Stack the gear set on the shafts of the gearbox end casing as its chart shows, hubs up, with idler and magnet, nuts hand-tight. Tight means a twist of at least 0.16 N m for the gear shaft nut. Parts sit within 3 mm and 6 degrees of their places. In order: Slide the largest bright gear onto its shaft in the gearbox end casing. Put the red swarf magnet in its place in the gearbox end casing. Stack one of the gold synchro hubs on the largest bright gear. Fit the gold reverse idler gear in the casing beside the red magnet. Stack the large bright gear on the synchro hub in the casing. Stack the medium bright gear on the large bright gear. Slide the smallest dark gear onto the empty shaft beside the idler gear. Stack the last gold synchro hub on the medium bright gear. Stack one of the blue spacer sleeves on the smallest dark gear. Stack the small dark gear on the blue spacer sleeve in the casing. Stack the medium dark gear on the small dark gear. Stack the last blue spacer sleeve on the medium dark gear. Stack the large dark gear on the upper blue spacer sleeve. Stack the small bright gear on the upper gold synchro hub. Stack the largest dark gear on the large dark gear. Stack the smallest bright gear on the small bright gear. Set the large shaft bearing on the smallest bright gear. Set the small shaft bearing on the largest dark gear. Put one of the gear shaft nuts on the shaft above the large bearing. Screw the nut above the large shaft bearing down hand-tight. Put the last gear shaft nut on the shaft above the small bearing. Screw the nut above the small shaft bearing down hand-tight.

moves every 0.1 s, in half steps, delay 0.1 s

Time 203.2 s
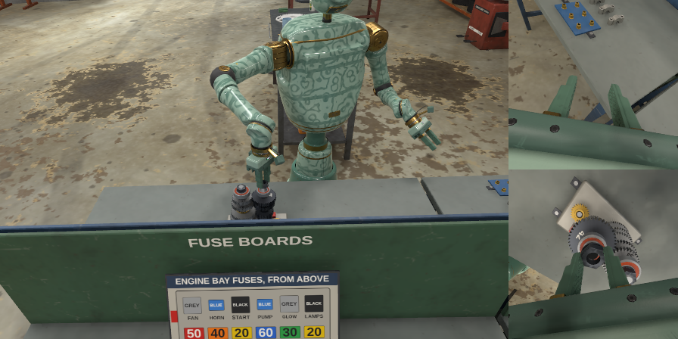C536 R495695491500600500439500421029e464625554 L685722578562557446434500425045e652700679

R502514501
hold
R499514502501500498500
hold
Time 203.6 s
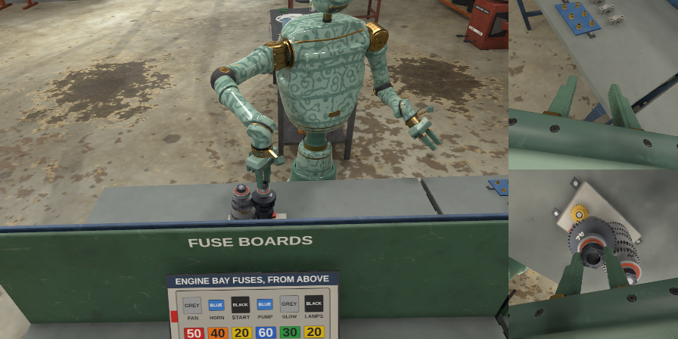C536 R495695491500600500439500421029e465626554 L685722578562557446434500425045e652700679

hold
R500512500500546500500
R500512500500590500500
R500512500501606498500
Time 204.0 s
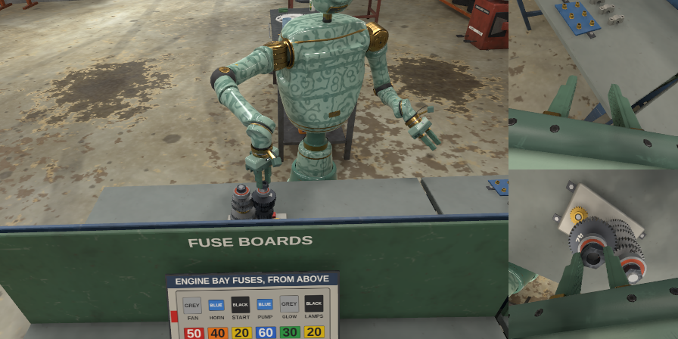C536 R495695491500600500422500437029e464626554 L685722578562557446434500425045e652700679

R499510502501608498500
R499510502501606498500e501490498
R502510501500606500500
R502508501500606500500
